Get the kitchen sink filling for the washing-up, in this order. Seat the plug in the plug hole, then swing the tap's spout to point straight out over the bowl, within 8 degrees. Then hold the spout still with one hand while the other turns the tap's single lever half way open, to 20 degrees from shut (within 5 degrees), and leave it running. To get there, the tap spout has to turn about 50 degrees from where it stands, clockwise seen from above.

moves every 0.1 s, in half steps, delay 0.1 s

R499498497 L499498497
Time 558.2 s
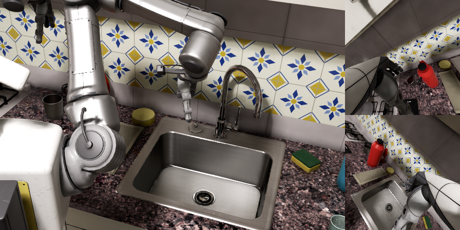C534 R513654492500600500495500600104t509490633i525612635m507613635r489613631e447580500 L409627548500600500505500400104t509510633i525388635m507387635r489387631e323594503

R499502497 L499502497
R499514497e496520502 L498514496e499520502
R498530496e495538501 L498530496e499536502
R497542498e496548502 L498544499e501546503
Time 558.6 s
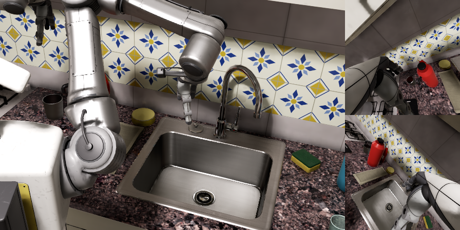C534 R513658492500600500495500600104t509490633i525612635m507613635r489613631e447584500 L409631547500600500505500400104t509510633i525388635m507387635r489387631e323597503

R498552499e500548507 L498552499e500550504
R499548497e501548505 L499546497e500548504
R499540497e498546503 L499540497e499544502
R499538497e496544502 L498538496e499544502
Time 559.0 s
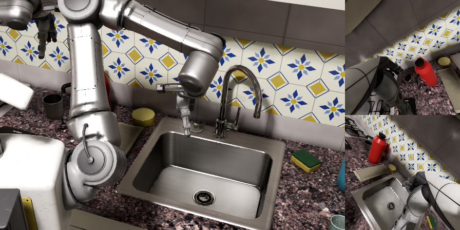C534 R513668492500600500495500600104t509490633i525612635m507613635r489613631e448591501 L409640548500600500505500400104t509510633i525388635m507387635r489387631e323605503

R498538496e496544502 L498538496e499544502
R498538496e496544502 L498538496e501544503
R499536497e496544502 L499536497e502542501
R499526497e492542498 L499526497e503538499
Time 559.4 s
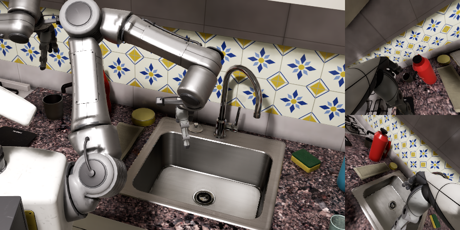C534 R513678492500600500495500600104t509490633i525612635m507613635r489613631e448603501 L409650548500600500505500400104t509510633i525388635m507387635r489387631e323616503

R499510497 L499510497
L498500496
hold
hold
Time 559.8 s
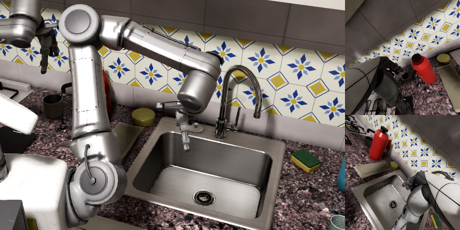C534 R513679492500600500495500600104t509490633i525612635m507613635r489613631e447605500 L409652547500600500505500400104t509510633i525388635m507387635r489387631e324619503

hold
R502506504503502502500t500501500i500499500m500499500r500499500
R508516507509506505500t501504501i500495501m500495500r500495500
R515530514516510512500t501508501i500492501m500492500r500492500
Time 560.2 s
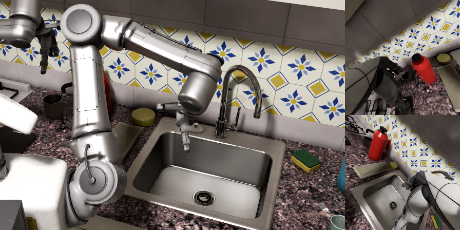C534 R514681493498600503497497600103t509492633i525610635m507611635r489612631e450605500 L409652548500600500505500400104t509510633i525388635m507387635r489387631e324619503

R522544522521512515500t502510500i500490500m500490500r500490500
R529554534525514517500t502511500i500490500m500489500r500489500
R531560542526516518500t502509500i500491499m500489500r500489500
R532562552529518518500t502509500i500491500m500489500r500489500
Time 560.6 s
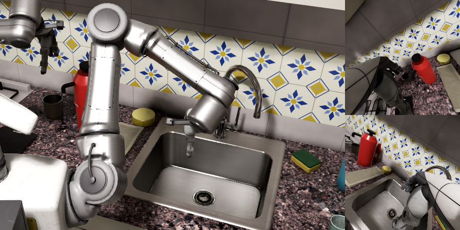C534 R519690500488598518507483598080t511503634i525599636m506600635r489600631e463605502 L409652548500600500505500400104t509510633i525388635m507387635r489387631e323619503

R534562560530520516500t502510500i500490500m500489500r500489500
R534558572527520514500t502511500i500489500m500489500r500489500
R530552581522518511500t502510500i500489500m500489500r500489500
R523542589516516508500t502510500i500489500m500489500r500490500e525530517
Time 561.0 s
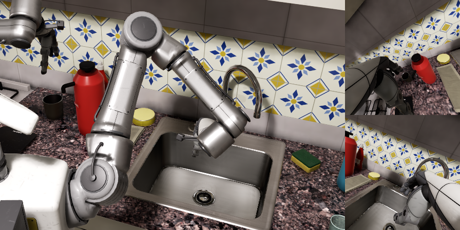C534 R527705518480589541525464590052t513516634i525584636m506584635r489584631e485612505 L409652548500600500505500400104t509510633i525388635m507387635r489387631e323619503

R517534595514514504500t501508500i500495500m500495500r500495500e506526518
R514524600511514502500t500502500i500496500m500496500r500496500e485524521
R511516602506512501500t500502500i500498500e469522524
R504510605501510498500i500497500e455520524
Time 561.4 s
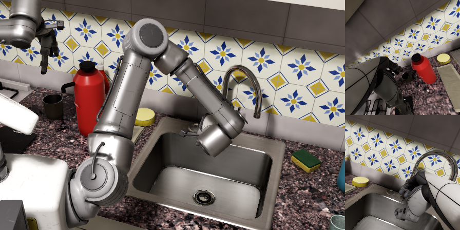C534 R532712540481585549534459585039t514522634i525578636m506578635r489578631e484617509 L409652548500600500505500400104t509510633i525388635m507387635r489387631e323619503

R500508608496510495500t500508499i500494499m500497499e445522525
R499504609491508495500t500502500i500500499m500499500e428538534
R498504608487506494500i500501500m500501500e407568549
R492510610482504491500m500501501e397596554
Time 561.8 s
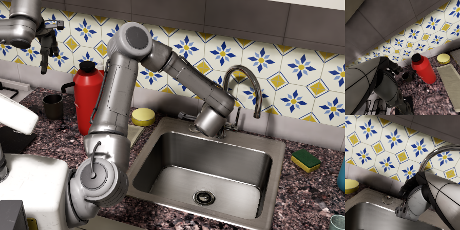C534 R533714561485588545538463585032t515527634i525575635m506576635r489577631e475621514 L409652548500600500505500400104t509510633i525388635m507387635r489387631e323619503

R489516608477502491500m500501500e415596544
R490526594475500492500e444586531
R492532575472500492500e463586527
R494528548478500494500e476570520
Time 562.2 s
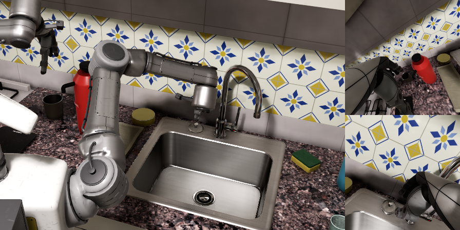C534 R532719582489595528537478590036t514525634i525577635m506577635r489577631e459639523 L409652548500600500505500400104t509510633i525388635m507387635r489387631e324619503

R493520526487500494500e488542512
R494510510495500497500
hold
hold
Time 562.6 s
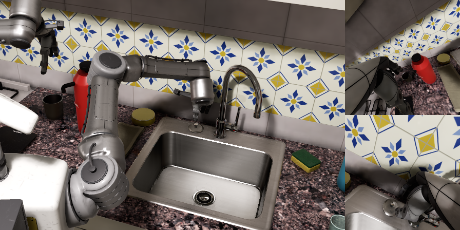C534 R532723587491598519537486592036t514525634i525577635m506577635r489577631e456649526 L409652548500600500505500400104t509510633i525388635m507387635r489387631e323619503

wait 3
R498496496
hold
R498496496
hold
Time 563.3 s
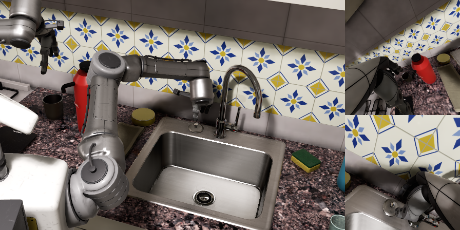C534 R531723587491598519536486592036t514525634i525577635m506577635r489577631e455648526 L409652548500600500505500400104t509510633i525388635m507387635r489387631e324619503

hold
R498508503500502500500t500501500i500498500m500499500r500498500
R499520509500504500500t500503500
R499534518501508498500t501508498i500496499m500498499
R498544522502510497500t500499500i500499500m500501500
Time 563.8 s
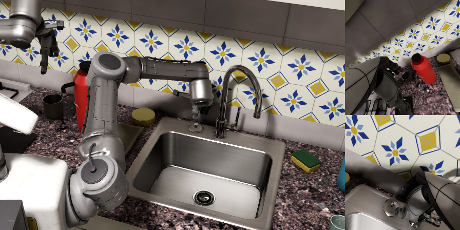C534 R532726589491598519539486591033t515527634i525575635m506576635r489576631e455652527 L409652548500600500505500400104t509510633i525388635m507387635r489387631e323619503

R497546517501508498500t500499500m500499500
R497540510i500500501r500498500e506528506
R498528503t500503500i500496500m500496500r500495500
R497516501i500495500m500496500r500495500
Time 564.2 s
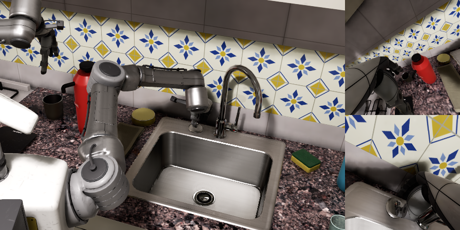C534 R531736593493598520543485589032t515527634i525574635m506576635r489575631e455658528 L409652548500600500505500400104t509510633i525388635m507387635r489387631e323619503

R496506500i500494500m500496501r500495500
R497500498t500503501i500495500m500496501r500495500
R499498497i500495500m500495500r500495500
Rt500503501i500494500m500494500r500495500
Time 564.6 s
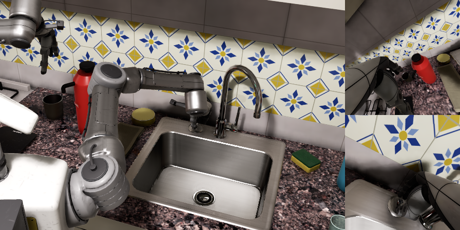C534 R531738593493598520543485589022t515531634i525567636m506570636r489568631e455659528 L409652548500600500505500400104t509510633i525388635m507387635r489387631e323619503

Rt501505500i500494500m500494500r500495500
Rt501506500i500494500m500495500r500495500
Rt500502499i500499499m500494499r500495500
Rm500497499r500495500
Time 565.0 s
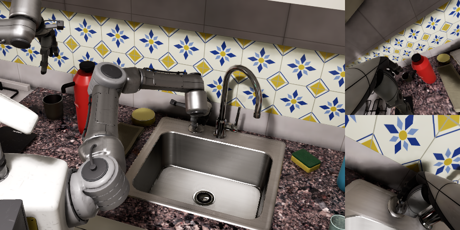C534 R531738593493598520543485589014t516533635i525563636m506564636r489562631e455659528 L409652548500600500505500400104t509510633i525388635m507387635r489387631e323619503

Rt502516495i498490496m500496498r500495500
R498498499t503529490i497483495m500494497
R497496498t503529490i497484495m500493497
R499486495t503527490i497484494
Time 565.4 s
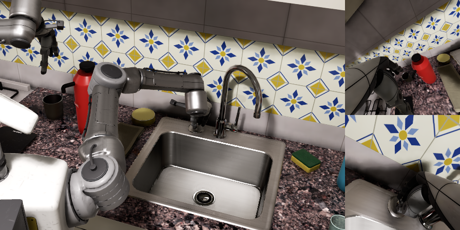C534 R531738593493598520543485589010t516536634i525562636m507563636r489556632e455659528 L409652548500600500505500400104t509510633i525388635m507387635r489387631e323619503

R500474488t503526490i497483493m499492496
R501462468502494501500t503526490
R504458444503488502500t503527490m500491496
R506470417502484504500t503529488i497481492e518464494
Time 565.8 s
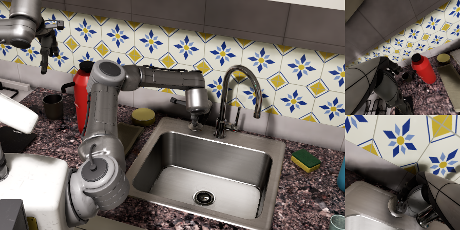C534 R531733589492598521540484590010t516536634i525562636m506563635r489556631e455654527 L409652548500600500505500400104t509510633i525388635m507387635r489387631e323619503

R507488399500480504500t503532486i497479491m500490496e528470496
R509508393500480504500t504535484i497477490m499489495e538484499
R510524394500482504500t504535483i496477489e543500503
R513538398498484503500t504535484e551514505
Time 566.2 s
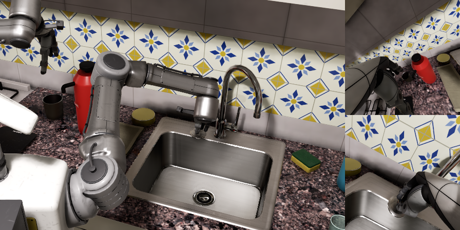C534 R532731570488597520529484594010t516537634i524562636m506563636r489556631e460649526 L409652547500600500505500400104t509510633i525388635m507387635r489387631e323619503

R515546402496484502500t503535484e554526507
R517556410497484501500t503532485i493483492m500486493e560542508
R519570418498484499500t502529487i493490496m500478490r500499500e563558508
R520582433498484499500t502525488m501477489r500498500e561572507
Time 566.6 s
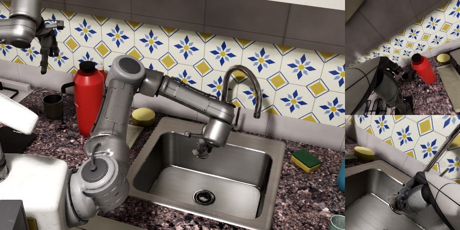C534 R535741550485597518518485597000t518545632i527550632m505569638r489556631e471654527 L409652548500600500505500400104t509510633i525388635m507387635r489387631e323619503

R520588447498486499500t501517493i497492497m503482493e556580504
R515588464499488497500t501518492i497490495m504481492
R509582477502490497500t502522489i497489494e516596500
R502562485502494497500t503526487i496488494m502478491e500580500
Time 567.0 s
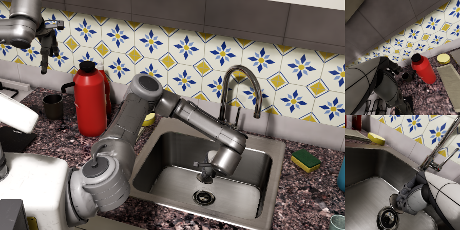C534 R540763538485598515506485599000t518546632i525552633m504572639r489554631e484676528 L409652548500600500505500400104t509510633i525388635m507387635r489387631e323619503

R498540492502496497500t503527485i496487493m502478490
R498516496t503527486
R498502496t503527486m501476490
Rt503527486
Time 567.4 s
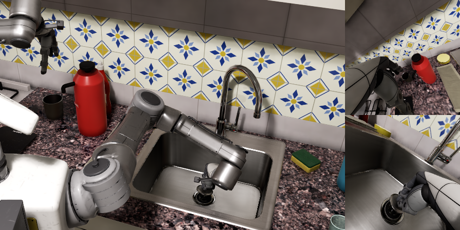C534 R540771536486598516503484599001t518546632i525552633m505574640r489554631e484682528 L409652548500600500505500400104t509510633i525388635m507387635r489387631e323619502

Rt503527486
Rt503527486
Rt503527486
Rt503527486
R498496499t503527486
Rt503527486
Rt503527486
Rt503527486
Rt503527486
R498500499501496498500t503527486
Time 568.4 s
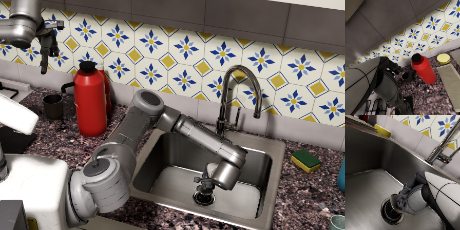C534 R540771536486598516503484599001t518546632i525552633m505574640r489554631e484682528 L409652548500600500505500400104t509510633i525388635m507387635r489387631e323619502

R499504497504490498500t503527486
R499508495508482495500t503527486
R499510495510476492500t503527486
R499512495511472490500t503527486
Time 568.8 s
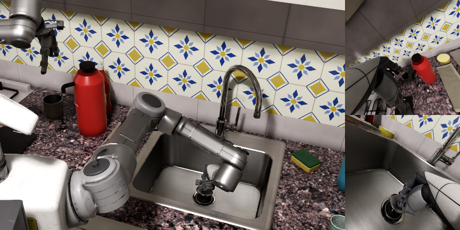C534 R540772536487597518493481598001t518546632i525552633m505574640r489554631e486686527 L409652548500600500505500400104t509510633i525388635m507387635r489387631e323619503

R497512493511470490500t503527486
R499514495511470493500t503527486
R499514495511470493500t503527486e521532489
R499514495510474492500t503527486e517524491
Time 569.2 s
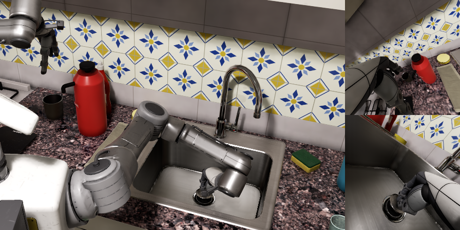C534 R540776535489597523470474592001t518546632i525552633m505574640r489554631e489694525 L409652548500600500505500400104t509510633i525388635m507387635r489387631e323619503

R499512495509480494500t503527486
R498510496505486496500t503527486
R499508497t503527486
R498506499t502523488i497491495m501481492r500503500
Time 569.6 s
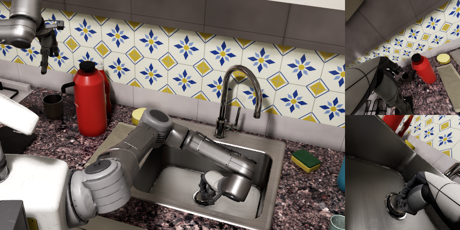C534 R540779535490596526457472586001t518546632i525552633m505574640r489554631e491697524 L409652548500600500505500400104t509510633i525388635m507387635r489387631e323619502

R497500501t499504497i499506500m501492495r500509500
R495500504t496480502i502524503m501507498r500526501
R494498506t495471502i501529503m501512498r500523501
R495496504t496474502i501529503m502510497r500521500
